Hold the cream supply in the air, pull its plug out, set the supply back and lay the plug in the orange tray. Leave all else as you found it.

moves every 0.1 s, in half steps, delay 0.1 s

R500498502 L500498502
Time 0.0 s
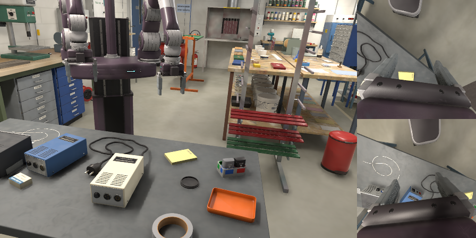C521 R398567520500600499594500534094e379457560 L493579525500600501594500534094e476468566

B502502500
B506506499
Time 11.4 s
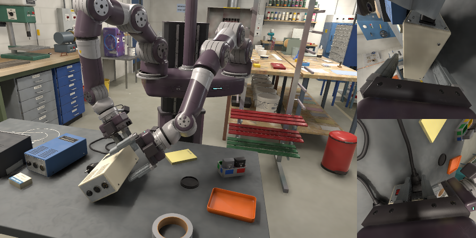C521 R462609444554580473580442486027e433494463 L459607416418552476556583490090e530529474

L470518495
L482510498
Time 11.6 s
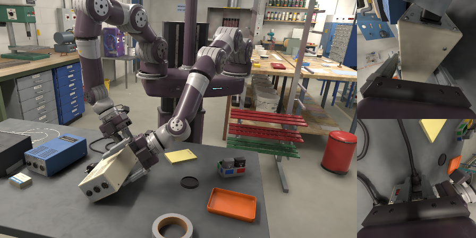C521 R462609444554580473580441486027e433494463 L454610415418552476556582490090e527534474

hold
hold
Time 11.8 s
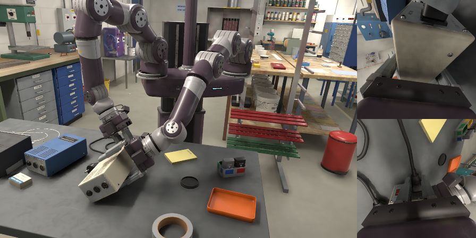C521 R462609444554580473580442486027e433494463 L452612414418552476556583491090e526537474

L503498505500500502460
L502498502500500500460
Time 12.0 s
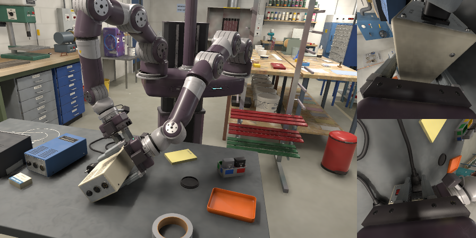C521 R462609444554580473580442486027e433494463 L452612414418552476556583491090e526537474

L502498502500500500460
L502496502500500500490
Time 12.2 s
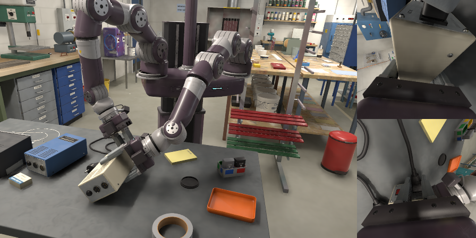C521 R462609443554580473580441486027e433494463 L452612414418552476555583490071e526537474

L502496502500500500490
L502496502500500500490
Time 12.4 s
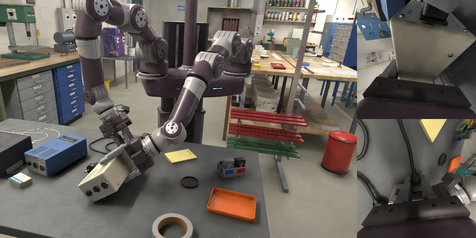C521 R462609443554580473580441486027e433494463 L452612414418552476556583490071e526537474

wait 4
R501480504 L502478502
R501464504 L502460502
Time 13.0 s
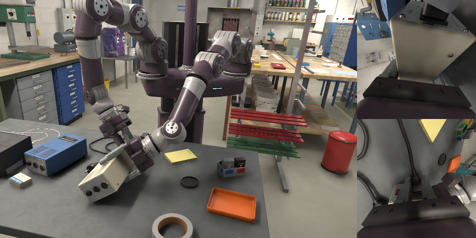C521 R462609443554580473580441486027e433494463 L452612414418552476556583490071e526537474

R502452502 L502446502
R501448504 L502442502
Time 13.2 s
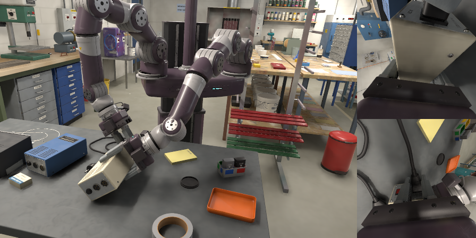C521 R462605443554580473580441486027e434490464 L452609414419553477556582491071e526533474

R502450502 L502444502
R502458502 L502450502
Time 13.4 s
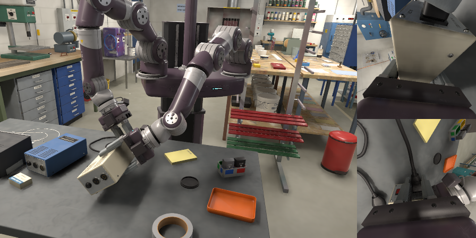C521 R462602444554580473580442486027e436486466 L452605414419553476556582491071e526528475

R502476502 L502466502
hold
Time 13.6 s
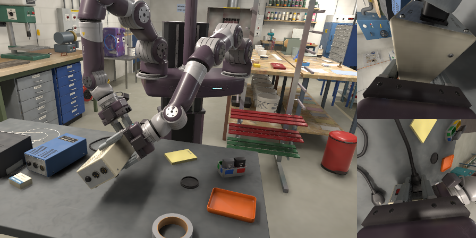C521 R462596444554580473580441486027e437482468 L452599414419553476556582491071e526524475

R502498502
hold
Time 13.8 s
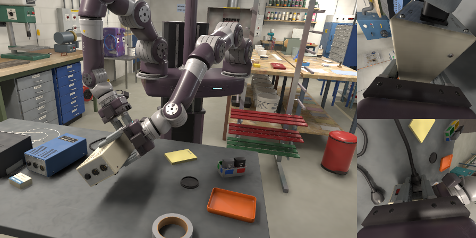C521 R462595444554580473580441486027e437481469 L452598414419553476556582491071e526524475

R503498505
R505498515500502500500
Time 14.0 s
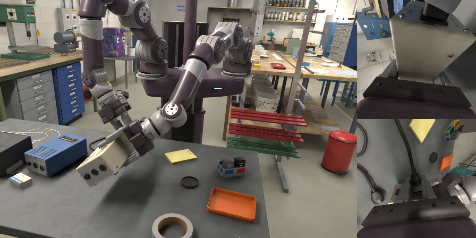C521 R462595443554580473580441486027e437481469 L452598414419553476556582491071e526524475

R507496524500504500500
R508496528
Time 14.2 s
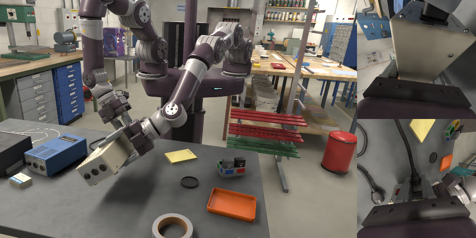C521 R462595444554580472580441486027e437481469 L452598414419553476556582490071e526523475

R507498530500502500500
R508498528502500502500
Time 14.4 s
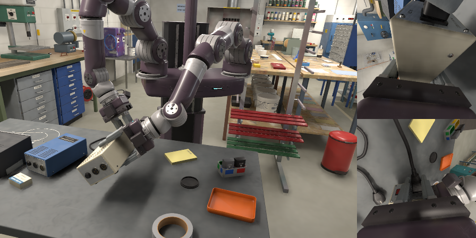C521 R462595445553580470580442485027e437480470 L452598416419553477556582491071e526523476

R507498524505498505500
R507496522503498497500
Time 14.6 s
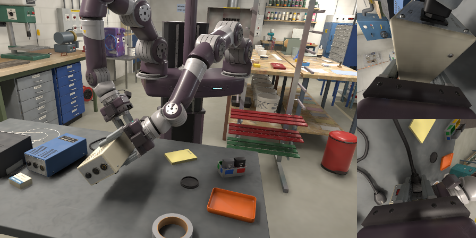C521 R462595446552580469580442485027e437480471 L452598416419554477556582492071e526523476

R508496520501498488500
R506498520503498497500 L503488488497500503500
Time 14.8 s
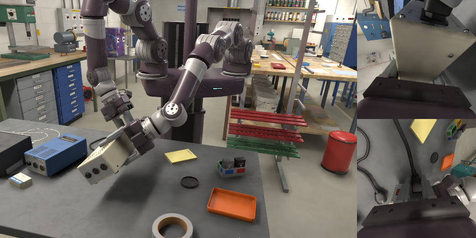C521 R463595446552580469580442485027e437480471 L452598416419553477556582492071e526523476

R502498511504500509500
R505498507502500502500
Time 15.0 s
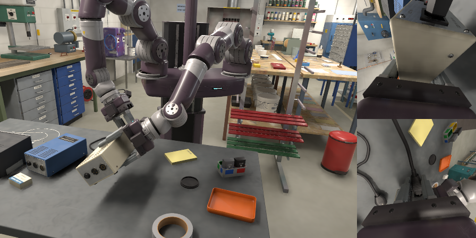C521 R463595448554579470579441485027e436481471 L452598414418553476556582490071e527524475

R505496505498500491500
R501498504498500498500
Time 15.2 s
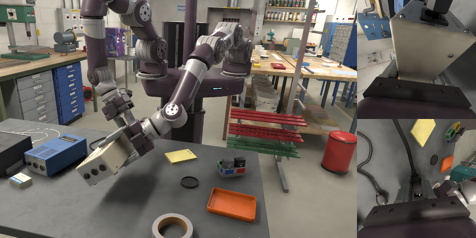C521 R463595449552580471580442484027e437480471 L452598414418552476556583490071e527524475

R499500504502500509500
R503498505500500502500
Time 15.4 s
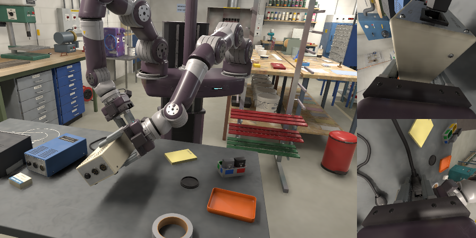C521 R463595449554579471579441485027e436481471 L452598414418552476556583490071e527524475

R505496505498500491500
R503496505498500491500
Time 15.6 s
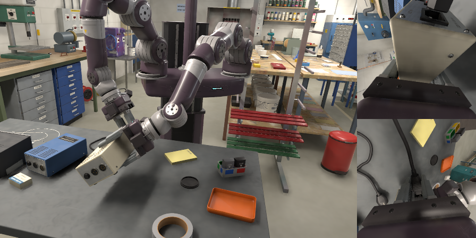C521 R463595449552581471580443484027e437480471 L452598414418553476556582490071e527524475

R501498504499500496500
hold
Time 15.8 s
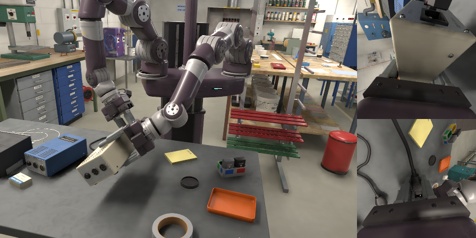C521 R463595449555578470578439485027e435481471 L452598414418552476556583490071e527524475

hold
R503496503
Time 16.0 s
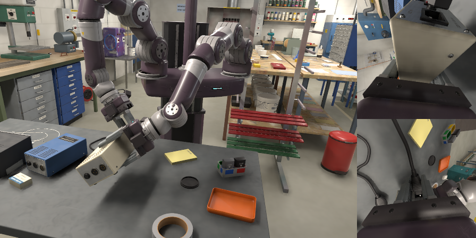C521 R463595449556577470577438485027e434481471 L452598414418552476556582490071e527524475

hold
hold
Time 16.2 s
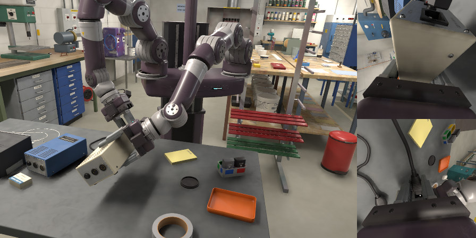C521 R463595449556577470577438485027e434481471 L452598414418552476556583490071e527524475

R503496503
hold
hold
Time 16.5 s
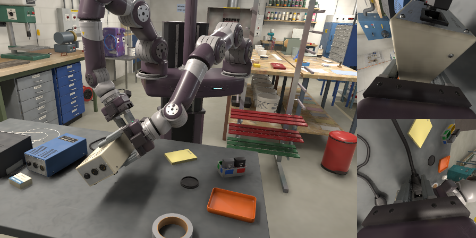C521 R463595449556577470577438485027e435481471 L452598414418552476556583490071e527524475

hold
R504498519
R507498530500500502500 L502494502
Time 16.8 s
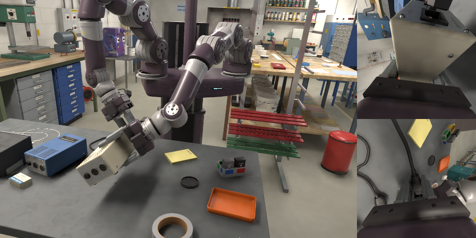C521 R464595449556577470577438485027e435481471 L452598414418552476556583490071e527524475

R504498528503500513500 L501508504
R499500520504500526500 L501522504
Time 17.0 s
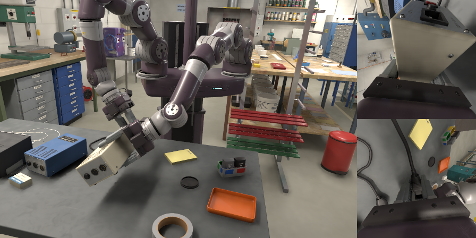C521 R464595452555578470578439485027e434481473 L452598414418552476556583491071e527524475

R499502514505498534500 L503530505
R495502511506498536500 L503528505
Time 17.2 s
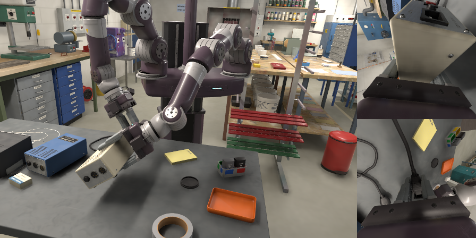C521 R464595454550581471581444484027e438478474 L451600414418552476556582490071e526527475

R495500511506500536500 L503526505
R493498511506500536500 L501524504
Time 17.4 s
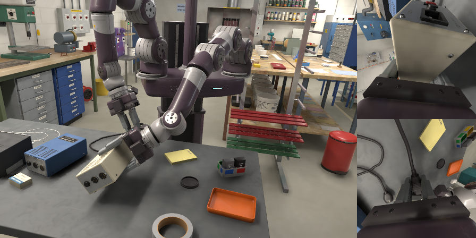C521 R463595455537589473589458484027e444475475 L451605414418552476556583490071e526531475

R491498510506498536500 L501518504
R493498511506498534500 L503512505
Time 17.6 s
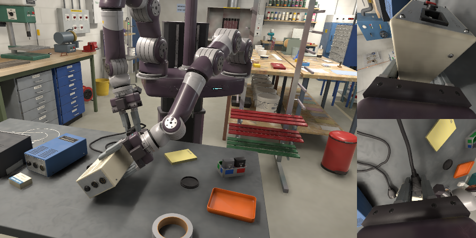C521 R463595455527593474593468483027e452472477 L451608414418552476556583490071e526535475

R498498510504500519500
R501496506501500506500
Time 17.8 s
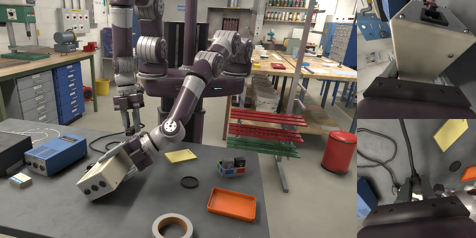C521 R461595456512597477597484483027e459471480 L451611414418552476556583490071e526537475

hold
hold
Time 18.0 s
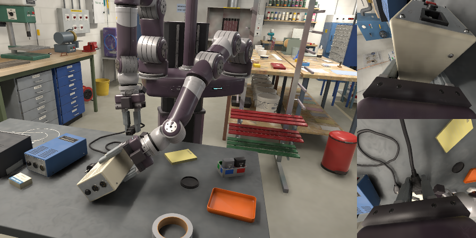C521 R462595457510597478598486483027e460471482 L451611414418552476556583490071e526537475

hold
R503498503
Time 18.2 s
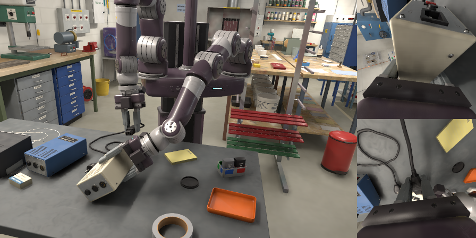C521 R461595457509597478598487483027e460471481 L451611414418552476556582490071e526537475

L505492505
hold
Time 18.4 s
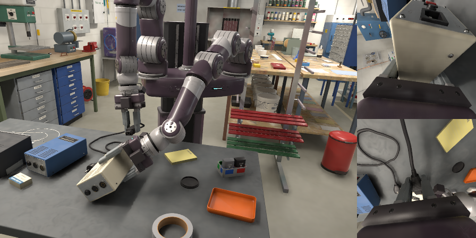C521 R461595456510597478598486483027e460471481 L451611414418552476556583490071e526537475

L503492503
hold
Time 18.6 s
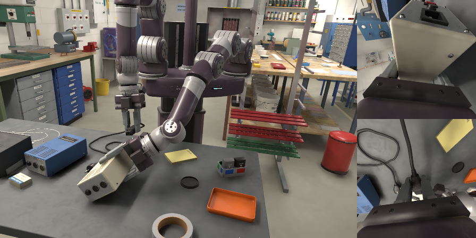C521 R461595456510597477598486483027e460471481 L451611414418552476556583491071e526537475

hold
hold
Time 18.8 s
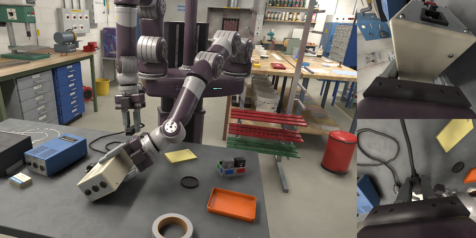C521 R461595456510597477598486483027e460471481 L451611414418552476556583490071e526537475

R496498507502500517500 L501494504500500502523
R494496509503500530500 L503496503
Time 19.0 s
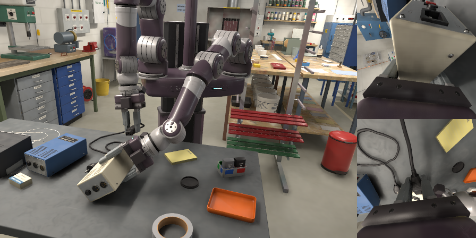C521 R461595456508597478598488483027e460471481 L451611414418552476556583490072e526537475

R500496510504498519500 L519502504500500498500
R503496507 L528504502501498496500
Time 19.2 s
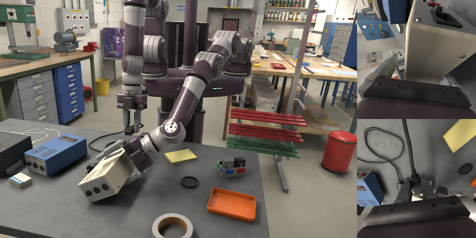C521 R461595457497598479598499483027e466472489 L452611414418552476555583490094e526537475

L531506497499498496500e510484490
L532504495499500494500
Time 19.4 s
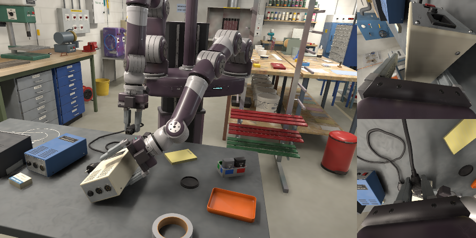C521 R461595458497598480599500483027e467473490 L455612414419553476556582490094e527536474

L533500497499500494500
L535498498497500493500
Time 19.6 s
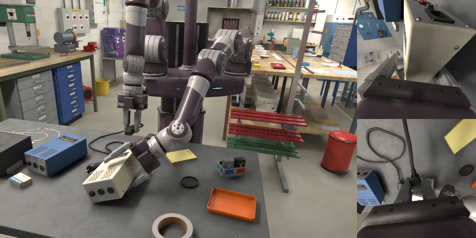C521 R460595457497598480599499483027e467473490 L458612413420554476558581490094e528535473

R503496505500500502500 L533500499498500491500
L533500497500500490500
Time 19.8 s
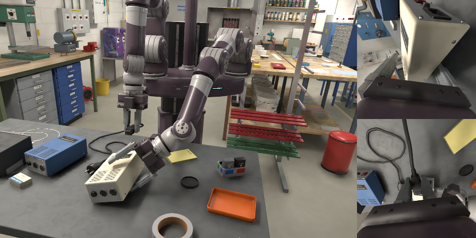C521 R461595457497598480599499483027e467473490 L461612412421555475559580490094e530533472

L533498497498500489500
L530498497498500491500
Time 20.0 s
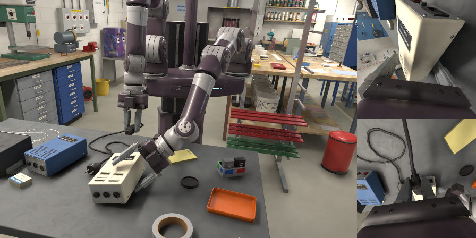C521 R461595457496598480599500483027e467473491 L465613412423559475563577490094e531531472

L516496500
hold
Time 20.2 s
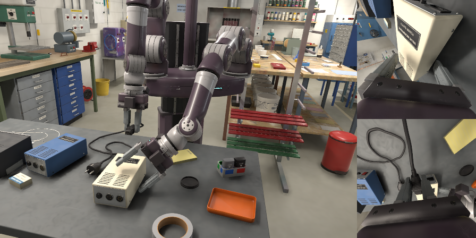C521 R461595457496598480599500483027e467473491 L468613411425561475565576489094e532529471

hold
hold
hold
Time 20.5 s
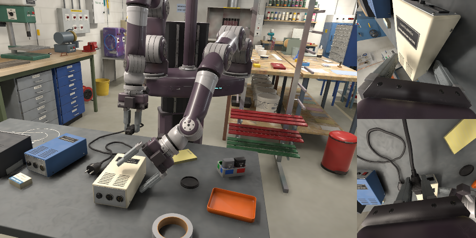C521 R461595457496598480599500483027e467473491 L468613411425561475565576489094e533529471

R502498502
R500500502 L502500502
hold
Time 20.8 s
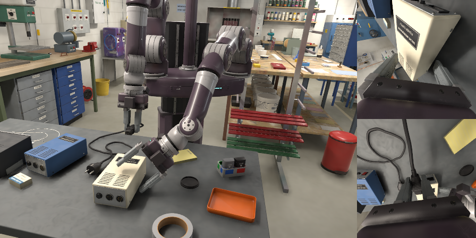C521 R461595457496598480599500483027e467473491 L468613411425561475565575489094e533529471

hold
hold
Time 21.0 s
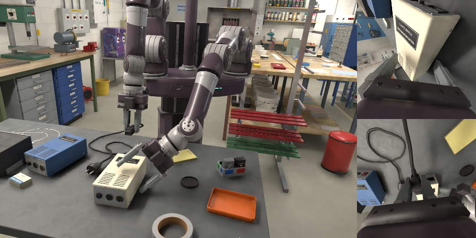C521 R460595457496598480599500483027e467473491 L468613411425561475565575489094e533530471

L506474501
L515452499
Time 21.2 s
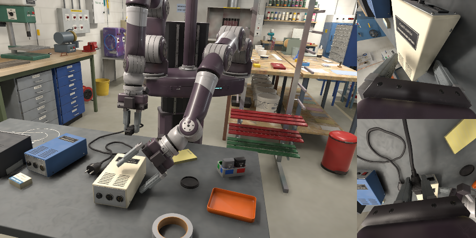C521 R460595457496598480599500483027e467473491 L468613411425561475565575489094e533530471

L527436498
R508498500 L542430497500500498500
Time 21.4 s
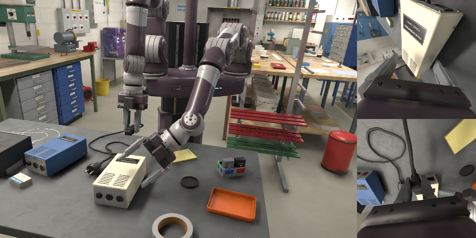C521 R460595457496598480599500483027e467473491 L470607411425561475565576489094e533525471

R539494482498492500500 L566442497501498496500
R572492463498484500500 L588462500500496492500
